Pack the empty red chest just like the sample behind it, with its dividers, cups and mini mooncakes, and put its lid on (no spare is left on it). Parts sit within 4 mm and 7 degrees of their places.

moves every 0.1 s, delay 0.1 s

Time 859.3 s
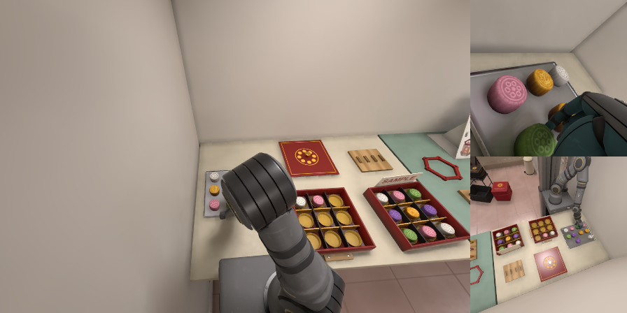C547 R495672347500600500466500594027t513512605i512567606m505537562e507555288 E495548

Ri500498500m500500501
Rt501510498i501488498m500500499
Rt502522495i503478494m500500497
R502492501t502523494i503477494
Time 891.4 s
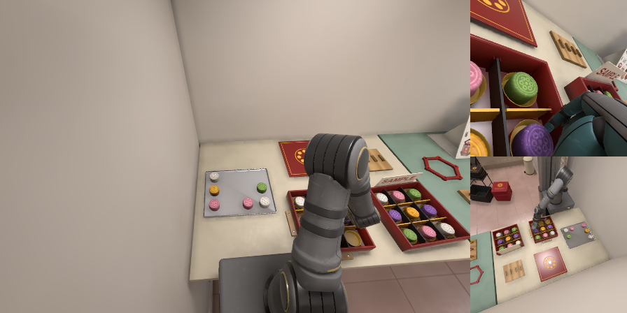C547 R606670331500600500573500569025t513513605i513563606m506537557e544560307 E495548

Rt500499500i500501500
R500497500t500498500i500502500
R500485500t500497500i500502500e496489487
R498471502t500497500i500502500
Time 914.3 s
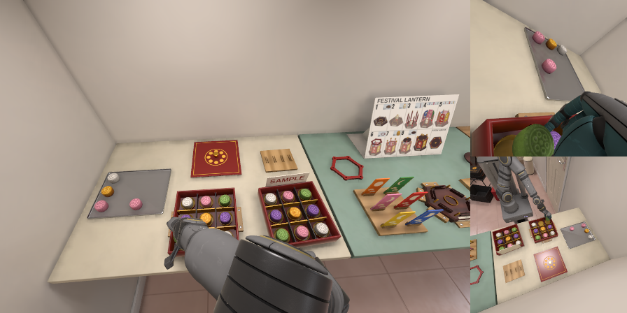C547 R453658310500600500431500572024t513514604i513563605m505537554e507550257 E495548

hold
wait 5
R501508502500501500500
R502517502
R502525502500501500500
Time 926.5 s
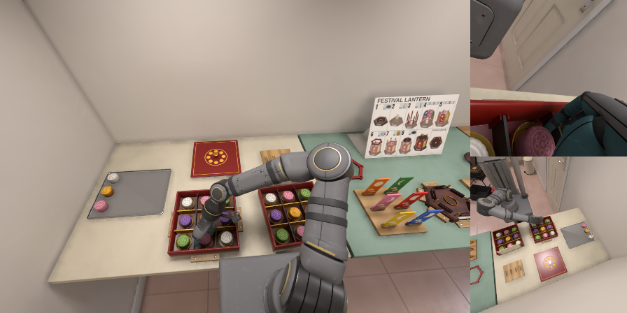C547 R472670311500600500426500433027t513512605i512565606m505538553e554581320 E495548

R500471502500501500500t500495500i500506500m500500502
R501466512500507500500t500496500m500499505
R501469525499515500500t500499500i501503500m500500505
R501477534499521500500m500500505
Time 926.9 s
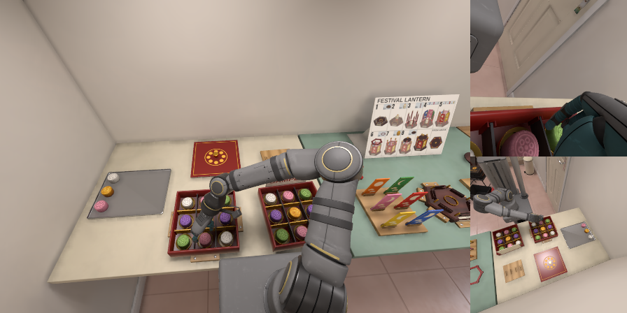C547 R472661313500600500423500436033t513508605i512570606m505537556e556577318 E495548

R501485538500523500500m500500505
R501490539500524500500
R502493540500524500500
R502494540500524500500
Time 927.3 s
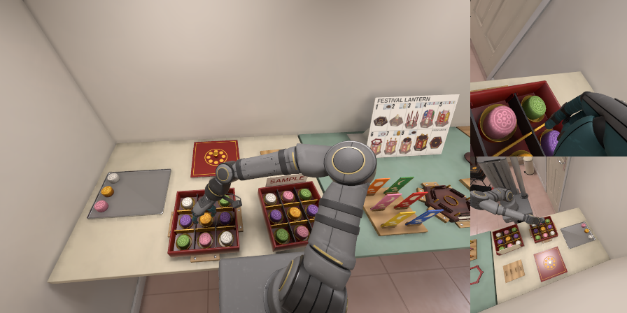C547 R472656325500600500409500459032t513509605i513570606m505537562e559573314 E495548

R502495540500524500500
R501496540501525500500
R501497540501525500500
R501498540501524500500
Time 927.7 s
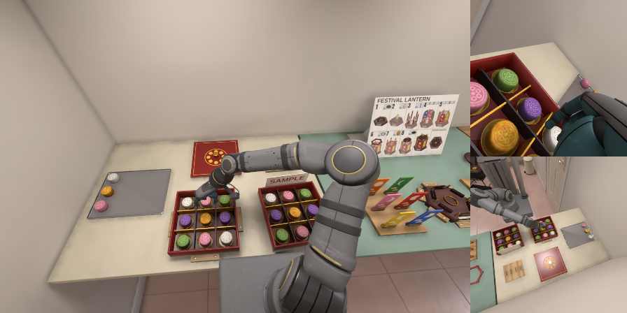C547 R473655339500600500401500487032t513509605i513570606m505537562e558570312 E495548

R502498540500524500500
R502498540500524500500
R502498540501524500500
R501499539501525501500
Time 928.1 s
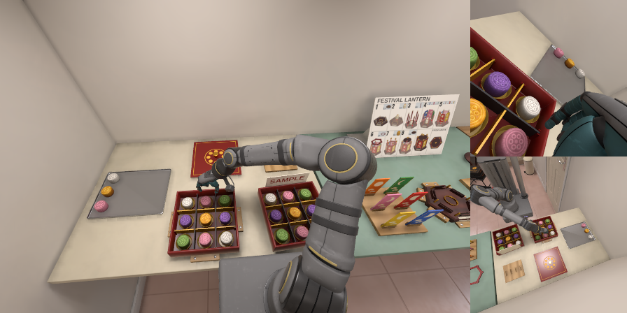C547 R473654353500600499401500515032t513509605i513570606m505537562e554568312 E495548

R501499539501525500500
R501500539500525500500
R501500540501524500500
R502501540501524500500
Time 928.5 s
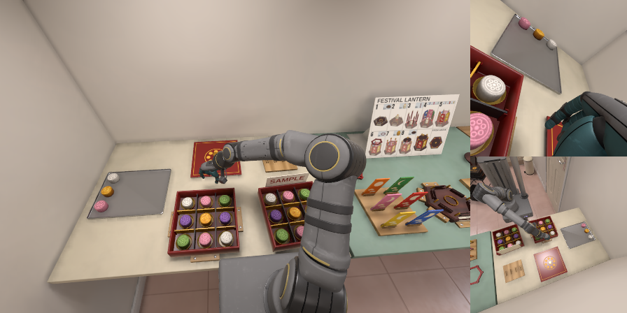C547 R473654368500600499412500547032t513509605i513570606m505537562e545565312 E495548

R502502540501524500500
R502502539500524500500
R501503539500524500500
R501503539501524500500
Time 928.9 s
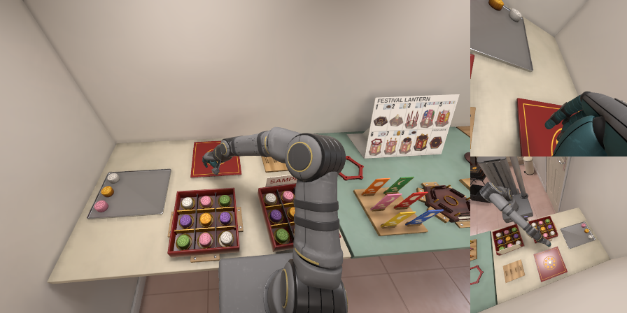C547 R474655381499600499428500570032t513509605i513570606m505537562e535565313 E495548

R501503540501525500500
R502504540501525499500
R502505540501525499500
R502507539501524499500
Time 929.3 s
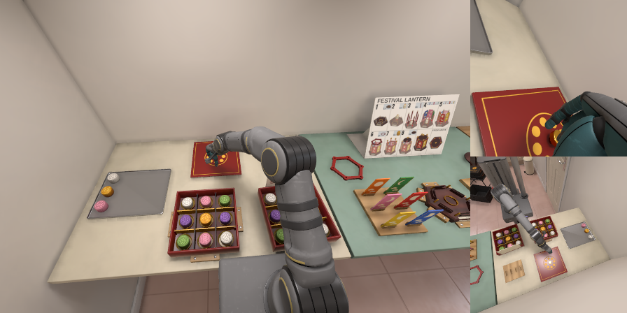C547 R474657395500600499451500587032t513509605i513570606m505537562e522569315 E495548

R501508539501524500500
R501511539501524500500
R501514538501524500500
R501518532500520499500
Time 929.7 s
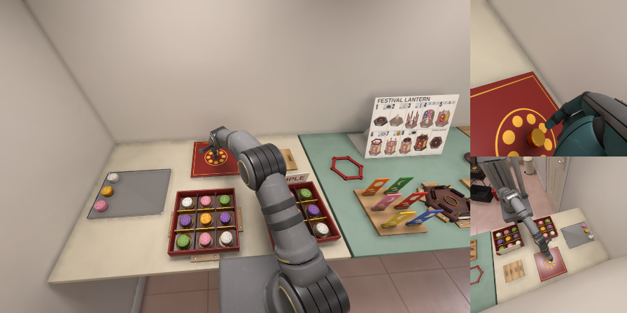C547 R475659407499600500474500597032t513509605i513570606m505537562e514577317 E495548

R501520525500516499500
R502516515
R501509507501505500500
hold
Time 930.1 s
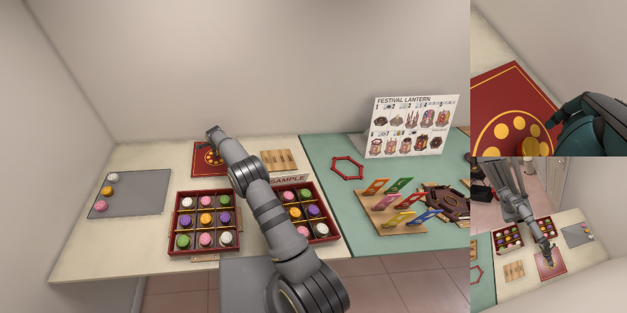C547 R475665415500600499491501600032t513509605i513570606m505537562e507591320 E495548

hold
hold
hold
hold
hold
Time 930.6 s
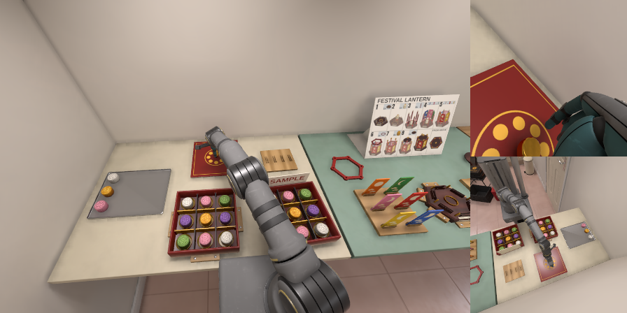C547 R475665415500600500493500600032t513509605i513570606m505537562e507592320 E495548

R502500499
hold
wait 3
Rt500498500i500503500m500500504
Rt500492501i502509501m499503519
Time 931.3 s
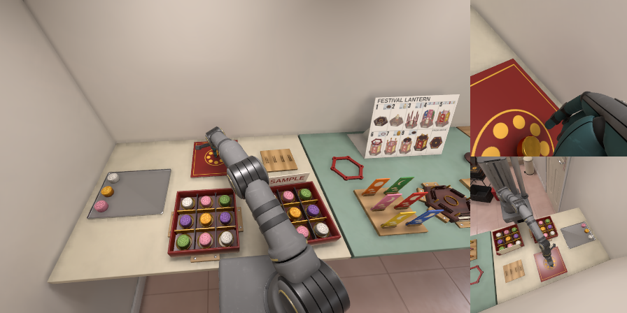C547 R475666415500600500493500600032t513509605i513570606m505537562e507591320 E495548

Rt500485500i505515500m499522537
Rt500484498i505515498m500544537
Rt500488498i502510498m501544523
Ri503505498m501531507
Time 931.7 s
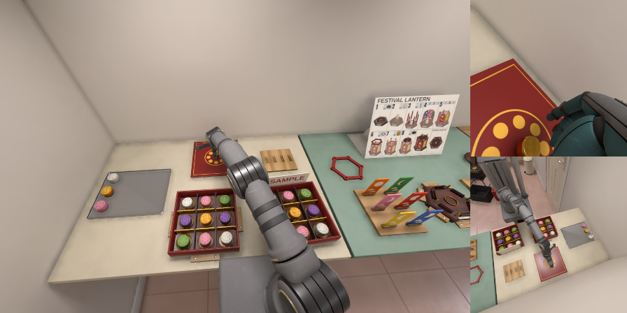C547 R475666415500600500493500600062t513496605i517584606m504555598e507591320 E495548

Rm501517500
hold
hold
R500504500t500504501i500497500m500494500
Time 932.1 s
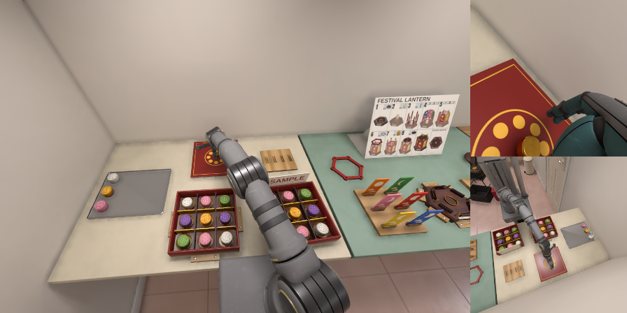C547 R475666415500600500493500600081t513489603i520586605m505589605e507591320 E495548

R500509500t500510501i500492500m500487500
R501513500t500514501i500491499m500487500
R501514500t500513500m500488500
R501513500t500512500i501493499m500488500
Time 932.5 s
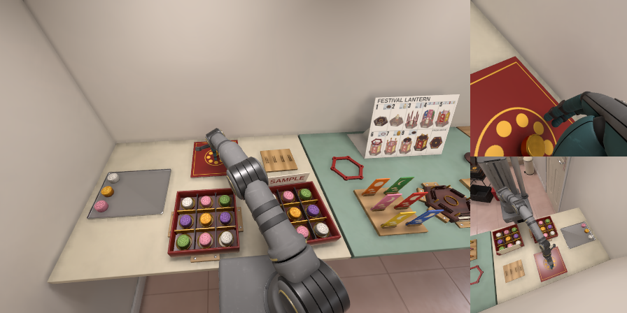C547 R475668415500600500493500600067t513498605i519577606m505578605e507593321 E495548

R501512500t500511500i500490500m500490500
R501508500i500494500m500497500
R501504500t500501500i500498500m500499500
Rt500499500i500499500
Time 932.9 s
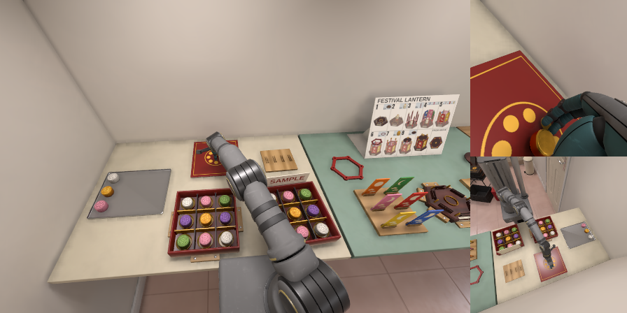C547 R475672415500600500493500600043t513512605i520568605m505567605e506596321 E495548

Rt500510499i500494500m500494499
Rt500501500i500498500m500498500
Rt500506500i500497500m500497500
Rt500501500i500498500
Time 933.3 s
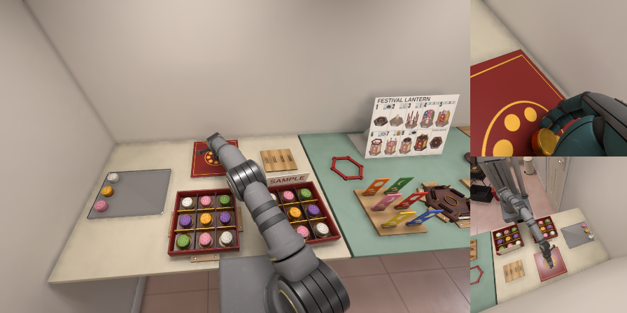C547 R475673415500600500493500600037t513516604i520565605m505564605e506596321 E495548

Rt500504500i500495500m500496500
Rt500504500i500495500m500496500
Rt500504500i500495500m500496500
Rt500504500i500495500m500496500
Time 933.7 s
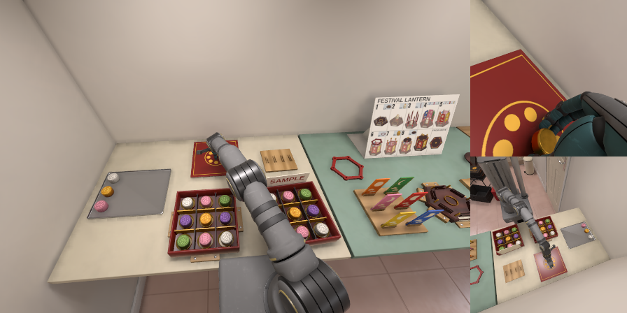C547 R475673415500600500493500600027t513520605i520559605m505560605e506596321 E495548

Rt500501500i500495500m500496500
Rt500499500i500495500m500496500
Ri500497500m500496500
Ri500501500m500495500
Rt500505499i500498499m500499499
